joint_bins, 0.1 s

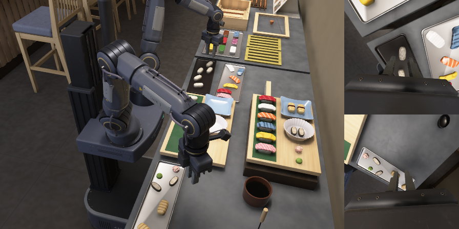R joints -5 14 -36 76 -9 82 -70, 412 -460 1031, 1 0 -100, 64 -77 1, 16. L joints 21 5 -15 101 -17 62 32, 332 465 929, 0 0 -100, 88 -48 0, 32. Torso joints 435. Base. Camera 477 -1025 1753, -17 74 -65, 97 25 2

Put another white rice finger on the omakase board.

128 128 128 128 128 128 128 36 127 133 127 132 125 121 136 74 128 128 128 128
